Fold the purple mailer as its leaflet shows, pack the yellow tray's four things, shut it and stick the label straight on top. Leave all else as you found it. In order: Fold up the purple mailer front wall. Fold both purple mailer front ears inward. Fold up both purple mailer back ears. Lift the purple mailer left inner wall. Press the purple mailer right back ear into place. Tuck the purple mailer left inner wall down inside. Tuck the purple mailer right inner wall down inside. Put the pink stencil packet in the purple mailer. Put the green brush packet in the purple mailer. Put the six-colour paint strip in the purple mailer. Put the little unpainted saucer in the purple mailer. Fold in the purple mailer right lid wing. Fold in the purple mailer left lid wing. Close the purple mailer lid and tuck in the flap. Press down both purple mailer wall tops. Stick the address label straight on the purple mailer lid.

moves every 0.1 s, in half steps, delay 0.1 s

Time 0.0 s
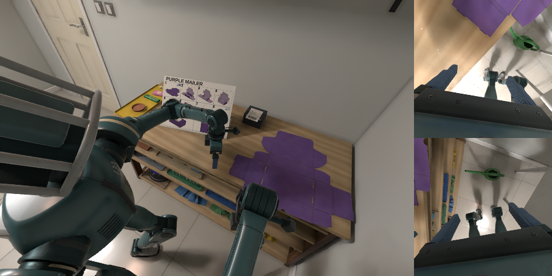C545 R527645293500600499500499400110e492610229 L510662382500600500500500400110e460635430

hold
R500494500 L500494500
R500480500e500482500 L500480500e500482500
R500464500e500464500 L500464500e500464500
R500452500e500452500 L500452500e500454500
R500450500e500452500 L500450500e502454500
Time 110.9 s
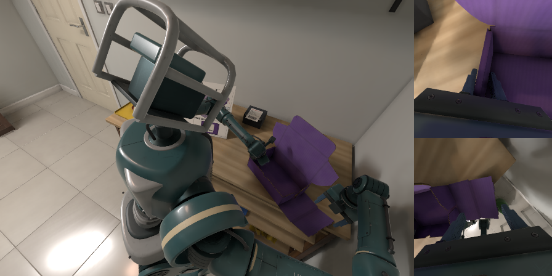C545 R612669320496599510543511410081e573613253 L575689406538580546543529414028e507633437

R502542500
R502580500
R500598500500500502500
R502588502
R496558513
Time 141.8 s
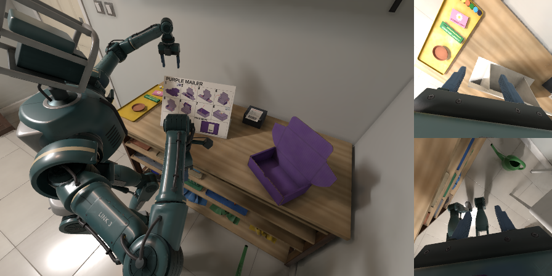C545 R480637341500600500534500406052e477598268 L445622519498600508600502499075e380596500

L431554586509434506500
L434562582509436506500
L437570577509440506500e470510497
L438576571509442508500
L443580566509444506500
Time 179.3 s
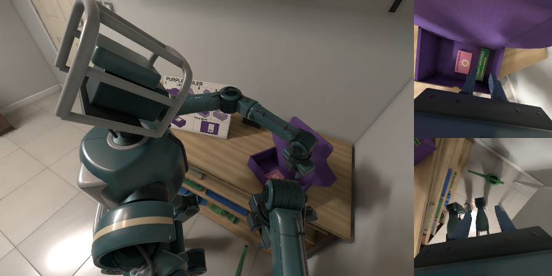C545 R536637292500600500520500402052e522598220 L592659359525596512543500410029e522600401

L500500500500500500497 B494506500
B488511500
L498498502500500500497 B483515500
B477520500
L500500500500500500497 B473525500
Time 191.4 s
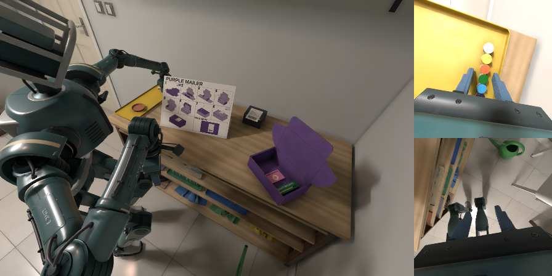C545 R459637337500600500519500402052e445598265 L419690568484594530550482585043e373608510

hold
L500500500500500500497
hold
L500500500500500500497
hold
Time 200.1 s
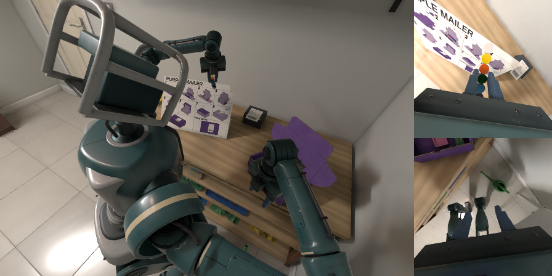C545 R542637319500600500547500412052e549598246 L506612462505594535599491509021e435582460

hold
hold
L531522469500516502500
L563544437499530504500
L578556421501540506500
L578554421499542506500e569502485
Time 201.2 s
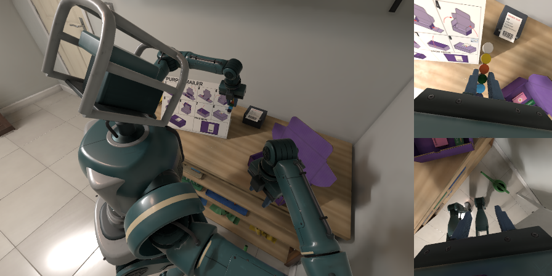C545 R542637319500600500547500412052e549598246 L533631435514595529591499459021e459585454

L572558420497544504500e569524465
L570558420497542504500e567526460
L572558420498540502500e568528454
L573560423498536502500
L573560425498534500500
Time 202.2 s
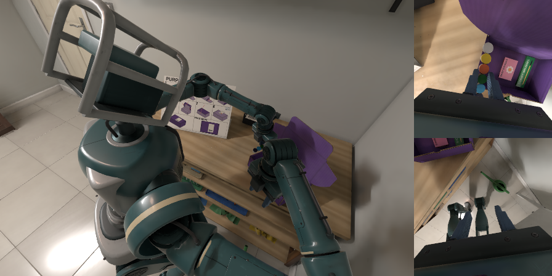C545 R542637319500600500547500412052e549598246 L570661396524596513547501412021e494601427

L516510488
L504498503500500498497
hold
hold
L500498502
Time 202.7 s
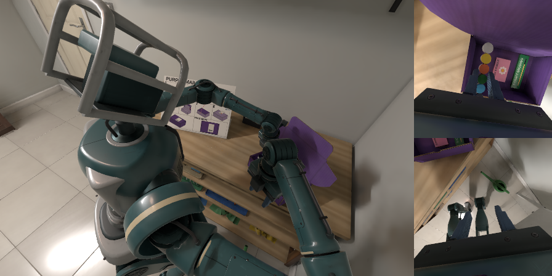C545 R542637319500600500547500412052e549598246 L576665392525596512543500410021e497604421

hold
hold
hold
L508522503
L511544506
L510558504
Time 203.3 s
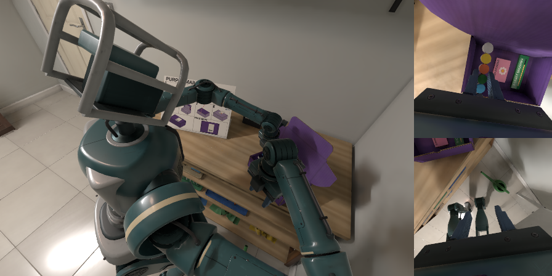C545 R542637319500600500547500412052e549598246 L576665392525596512543500410021e497604420

L506556501
L502558500
L500560500
L500556500e502526490
L500552498e502522488
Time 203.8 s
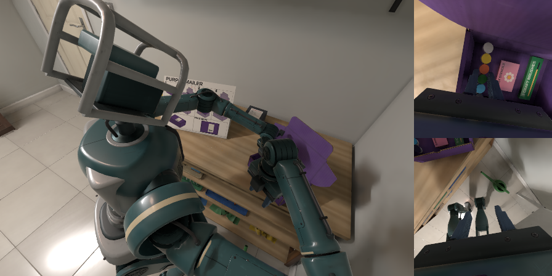C545 R542637319500600500547500412052e549598246 L578682393525596512543500410021e498613417

L500540498
L500526500500500500510
L500512502
hold
hold
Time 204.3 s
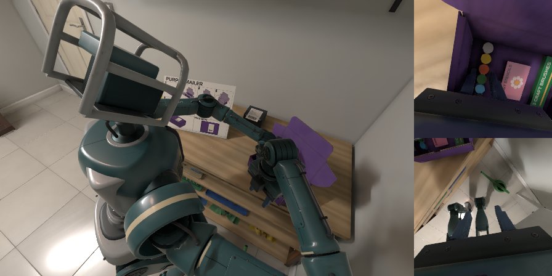C545 R542637319500600500547500412052e549598246 L578691393525596512543500410031e498618415

hold
hold
L500464500
L498430500
L496406499
L494402497498502500540e497442520
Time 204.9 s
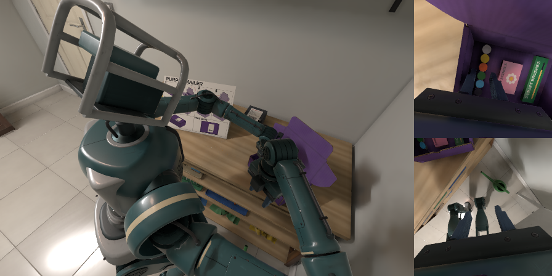C545 R542637319500600500547500412052e549598246 L578684393525596512543500410031e498614417

L494392497500502500540
L490392496500500500540
L492430497500500502540
L498472502500500502540
L500500500500500502540
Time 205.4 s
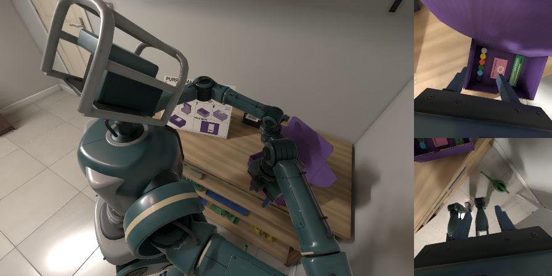C545 R542637319500600500547500412052e549598246 L576658392525596511542500409069e497601422

L500502498500500500537
hold
hold
hold
B500500501
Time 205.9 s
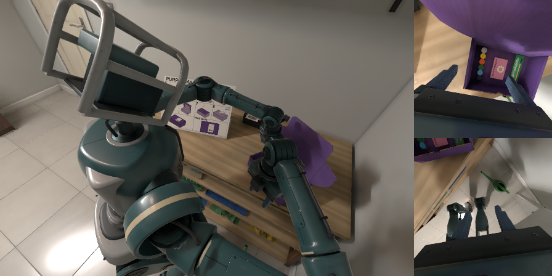C545 R542637319500600500547500412052e549598246 L576658392525596511542500409110e497601421

B500500509
B500500523
L500500502 B499500540
B499500554
B499500564
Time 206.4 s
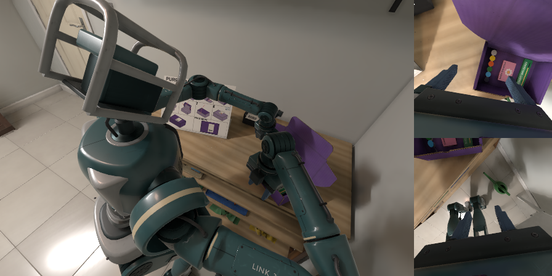C545 R542637327500600500554500416052e554598253 L570659402524596513549500413110e491601424

B500500570
B500500571
B499500568
B499500560
B499500548
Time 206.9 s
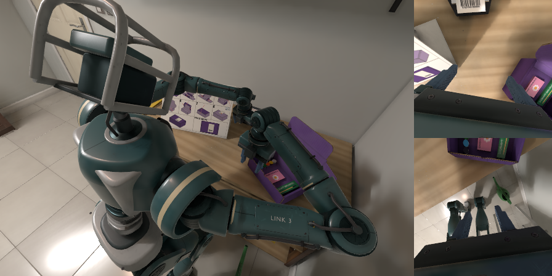C545 R539637351500600499573500432052e569598282 L548659431520596519569500428110e466601433

B500500532
B500500516
hold
hold
L455490517495484503500 B500500500
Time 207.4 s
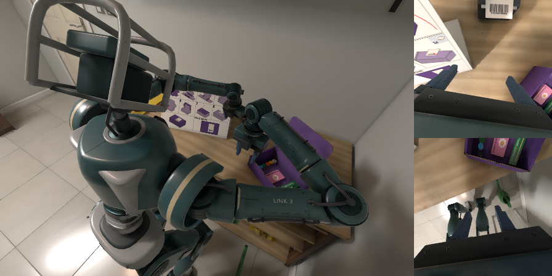C545 R537637359500600500578500438052e573598295 L539659439518596520575500434110e455601435

L407478536491468505500
L381470544491460505500
L382470538491462505500e403474547
L383470534491464507500
L381470531493466507500
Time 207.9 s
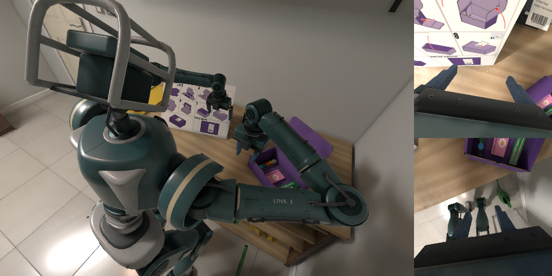C545 R537637359500600500578500438052e573598295 L515652447510598518590498456110e438597445

L380470529493468505500
L380468527493468505500
L380470527493468505500e395486511
L380470527493470505500e396486503
L380472527493470505500e395492497
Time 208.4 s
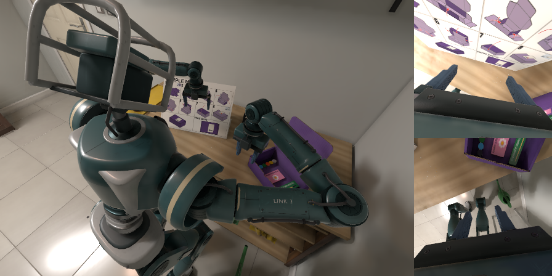C545 R537637359500600500578500438052e573598295 L487645453503599514598500481110e412593451

L380472527493472505500e400494490
L381472531495472505500
L381474533495472503500
L383476536495472503500
L384478540495472503500
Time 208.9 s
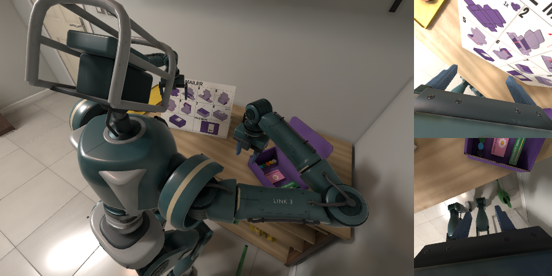C545 R537637359500600500578500438052e573598295 L457638461497600509600502506110e385593448

L385482544495472503500
L389488549496472501500
L392496553496472501500
L395504560498474502500
L400516565498476500500
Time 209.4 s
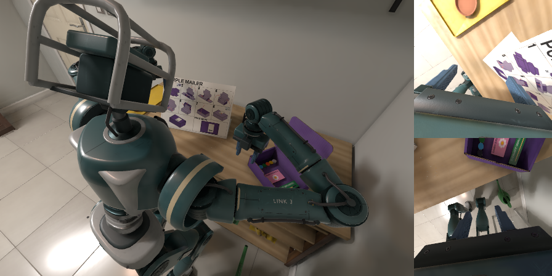C545 R537637359500600500578500438052e573598295 L427635472495600504595504530110e365597439

L406528570498478498500
L414544571498480498500
L422558570498482498500
L431572566500486498500e497504495
L435580562500490498500
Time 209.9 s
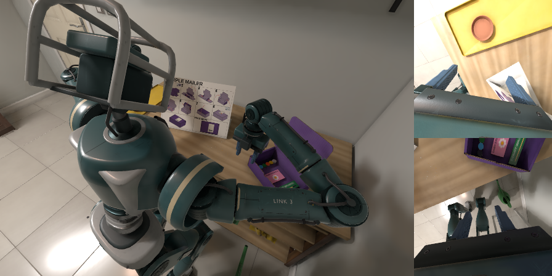C545 R537637359500600500578500438052e573598295 L403643490496600500588503548110e358601434

L440586559500492498500
L444594556501492496500
L447598552503494496500
L452592547503496496500
L471560530
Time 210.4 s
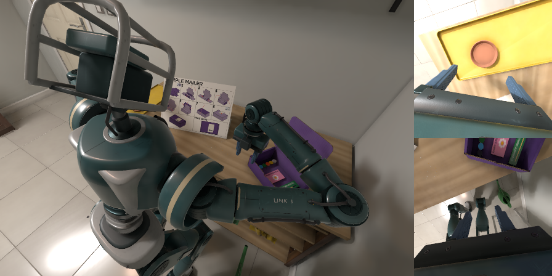C545 R537637359500600500578500438052e573598295 L386669506500600499583501556110e360604437

L492524511
L504502501502500500500
hold
hold
hold
hold
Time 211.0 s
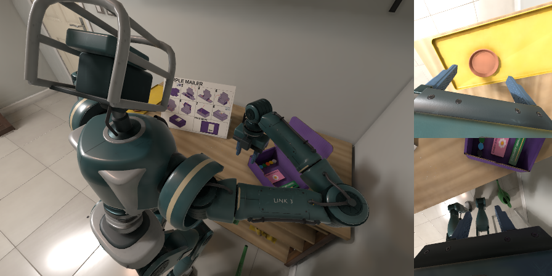C545 R537637359500600500578500438052e573598295 L384674509500600500583500556110e363605438

hold
L502502500
hold
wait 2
L502534500500494500500
L502568500498488500500
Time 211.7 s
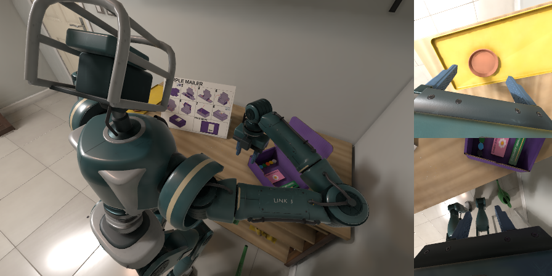C545 R537637359500600500578500438052e573598295 L384674509500600500583500556110e363605438

L502578500498490500500
L502564500500494500500
L500544500e513506506
L500528500
hold
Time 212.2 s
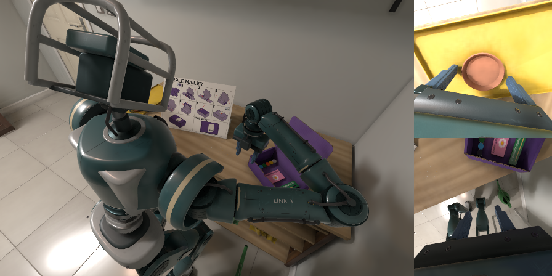C545 R537637359500600500578500438052e573598295 L384691509500600500579500562110e368610441

L500504500
hold
L500500500500500500497
hold
L500500500500500500497
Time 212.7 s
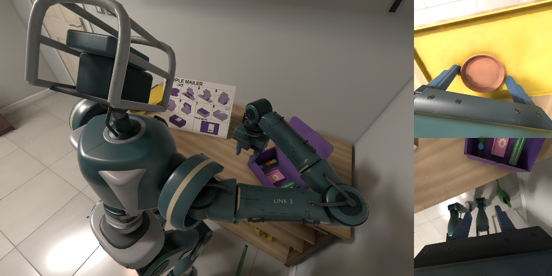C545 R537637359500600500578500438052e573598295 L384691509500600500579500562107e368610441

L500500500
L500500500500500500497
hold
L500500500500500500497
hold
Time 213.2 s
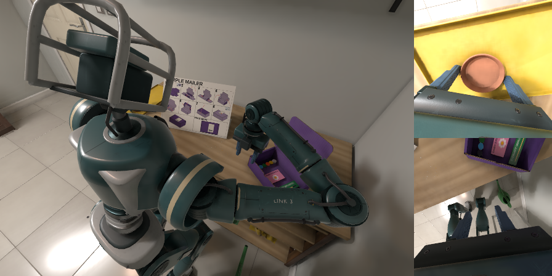C545 R537637359500600500578500438052e573598295 L384691509500600500579500562098e368610441

L500500500500500500497
hold
L500500500500500500497
hold
L500500500500500500497
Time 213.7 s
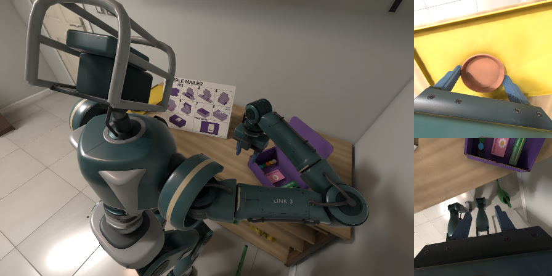C545 R537637359500600500578500438052e573598295 L384691509500600500579500562092e368610441

hold
L500500500500500500497
hold
L500500500500500500497
hold
L500500500500500500497
L500500500500500500497
L500500500500500500497
L500500500500500500497
hold
hold
hold
L498500500500500500497
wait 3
L500474500
L502446500
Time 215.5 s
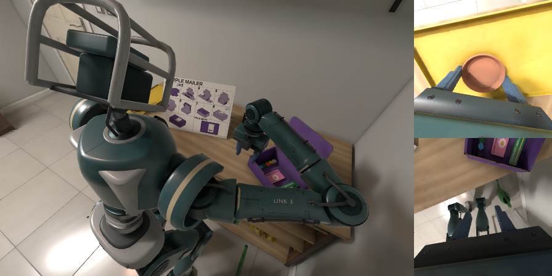C545 R537637359500600500578500438052e573598295 L384691509500600500579500562088e368610441

L504416499502502500500
L511402492500504500500
L529400472498512500500
L550406453496518501500
L563416437494522501500
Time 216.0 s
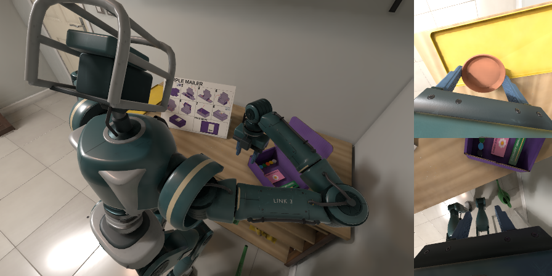C545 R537637359500600500578500438052e573598295 L387671506500600500581500558088e362604437

L570426430494524501500
L575434425494524499500
L579440424494524499500
L583446422496524499500
L589452423496524499500e518482511
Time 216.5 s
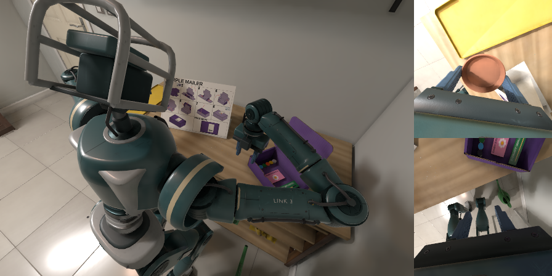C545 R537637359500600500578500438052e573598295 L403653491499600497591502542088e357602434

L593458424496524499500
L595464424494526499500
L597474425494526497500
L601478429496528497500
L606486434498528498500
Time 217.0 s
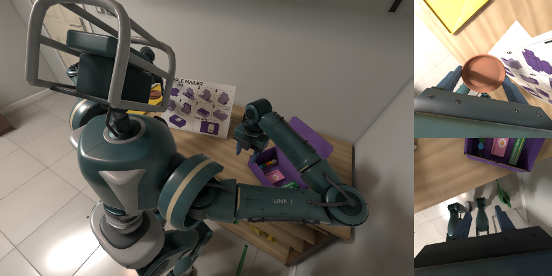C545 R537637359500600500578500438052e573598295 L429641469498600494598503519088e364598439

L610492437498530498500
L611502443498530498500e584480534
L612510449498532498500e592484531
L613520455501530496500e599492526
L614528460501530496500e602500521
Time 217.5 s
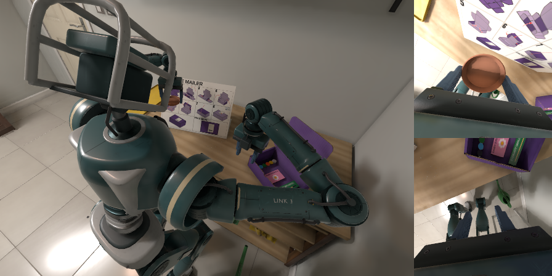C545 R537637359500600500578500438052e573598295 L457640454498600494600502492088e385593448

L613532464503530496500e607500513
L613536464503530496500e611504506
L611542463503530496500
L609544463503528496500
L606546458503526496500
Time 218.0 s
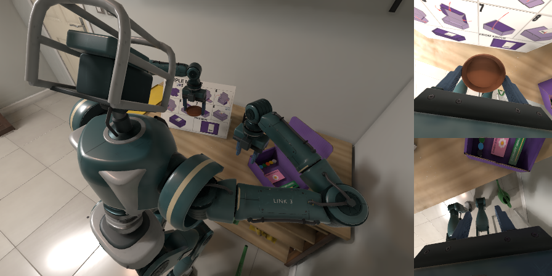C545 R537637359500600500578500438052e573598295 L487649444499600495594500465088e413594451

L605546454505524497500
L603544450505524497500e605516466
L602542446504522499500
L601540441504520499500
L592538442505520497500
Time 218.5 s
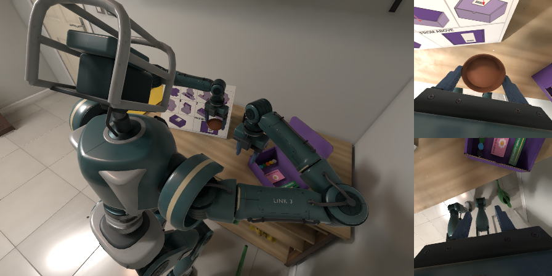C545 R537637359500600500578500438052e573598295 L514660431499600498584500445088e441600443

L559522463
L522508487500504498500
L501500504
hold
hold
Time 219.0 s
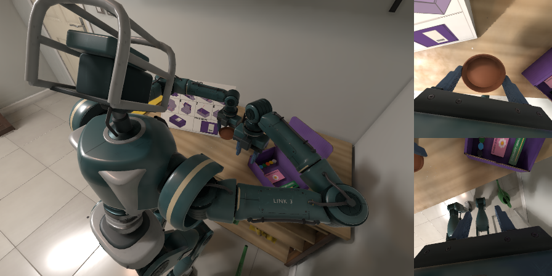C545 R537637359500600500578500438052e573598295 L527666423500600500578500438088e454604435

hold
B501499497
B504497486
B508493470
B512489454
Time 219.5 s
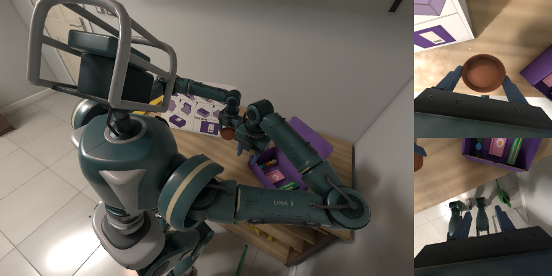C545 R539637357500600500577500436052e573598293 L530666421500600500577500436088e456604436

B515486442
B517484433
B518483428
B518483427
B518483430
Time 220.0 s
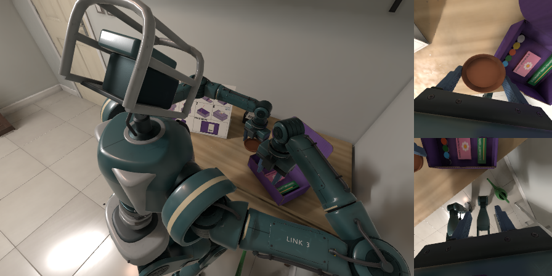C545 R553637338500600500562500422052e574598268 L557666403500600500562500422088e489604432

B516485436
B514488447
B510491460
B506494476
hold
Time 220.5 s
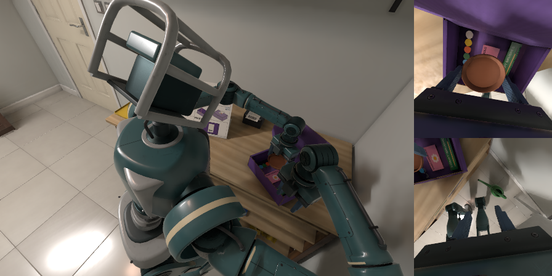C545 R563637315500600500543500410052e568598243 L582666377500600500544500410088e520604421

hold
hold
hold
hold
L505500495
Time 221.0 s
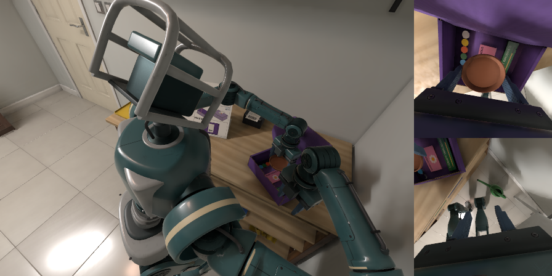C545 R563637314500600500543500410052e568598241 L582666376500600500543500410088e522604420

L508500491500502500500
hold
hold
hold
L517520505
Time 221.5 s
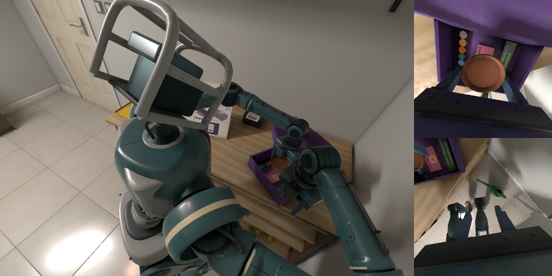C545 R563637314500600500543500410052e568598241 L583666375500600500542500409088e523604418

L529544507
L526562504502500500500
L512566502
L502568500
L500566500
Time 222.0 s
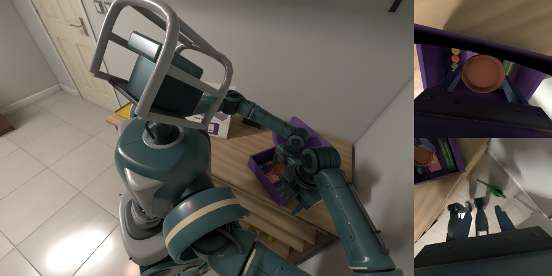C545 R563637314500600500543500410052e568598241 L588679376500600501542501409088e525611413

L500552500
L500534500500500500512e499512494
L500516500
hold
hold
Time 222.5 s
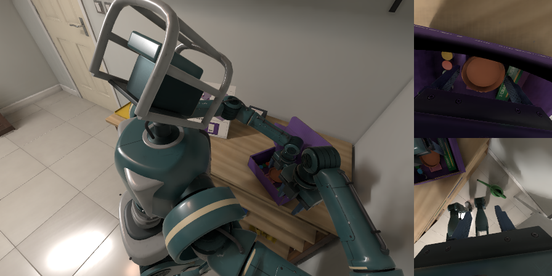C545 R563637314500600500543500410052e568598241 L588689376500600501542501409100e525616411

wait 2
R536498518507472497497 L500470500
R571498538513444494500 L498438500498500500500
R587498549517432495500 L498416500
R587498549517432493497 L494410499498502500497
R586496546517432493500 L488406498500510500500e495446519
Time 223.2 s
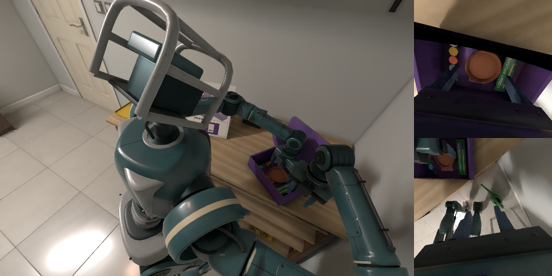C545 R573636319501600506564504423049e569600243 L588681376500600500542500409100e524611414

R586496546517430493500e510504516 L482410499498518500497e492446523
R586498546517430493500e517504535 L478426500498532498500
R585496548517430493495 L473448504496548497497
R585496548517432493500 L467470505497560495500
R585498548518432491500 L464488508495568495497
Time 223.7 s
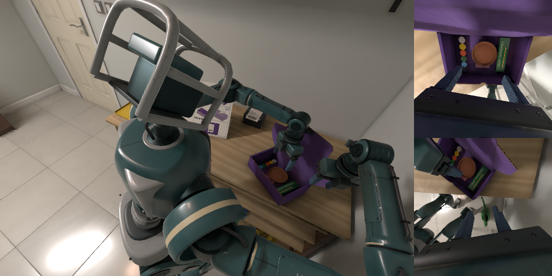C545 R597636332496598522598508482041e574602252 L583658376502600498520498402091e521600421

R585496548518432491500 L462502510497570495500
R587498549515436492491 L464510512497570495497
R588504547511454494500 L466516511497566493500e476506535
R584508546507474495500 L468520511497562493497
R567526537505488497500 L466524513499562494500
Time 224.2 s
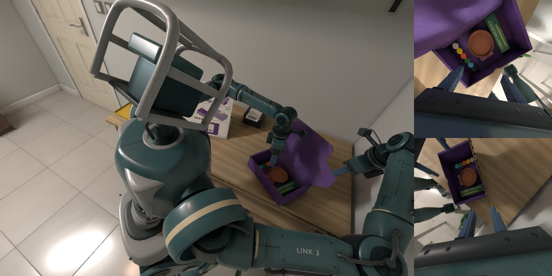C545 R620635344486594530593502537032e579603273 L573658378505600493460495409085e515602432

R545552523 L463530514499566494497
R527572508 L461536514501570494500
R512576502500500498497 L461542516501570494497
R502556498e501522492 L469534513501554496500
R500526498 L485516508500526498497
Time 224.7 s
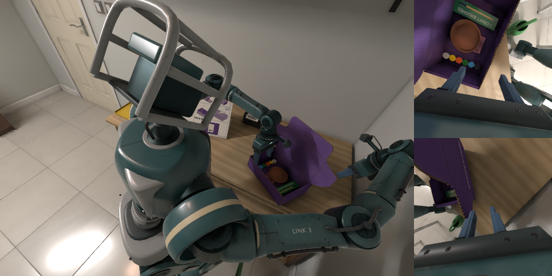C545 R630649349485594531590500543029e579607286 L564666382506599489415500448076e508607440

R500504498500502500500
L500502500500500502497
hold
L500500500500498500497
hold
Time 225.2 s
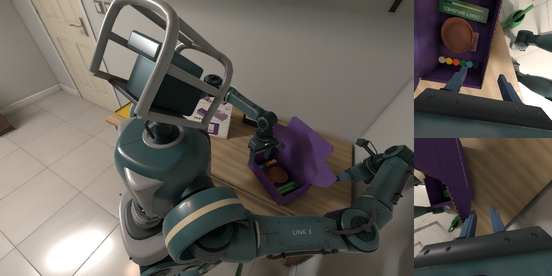C545 R630652349485594531591500542029e579608285 L562668383505599488409500458070e506608441

L500498500500500500497
hold
L500500500500500500497
hold
R500500502 L500500500500500500497
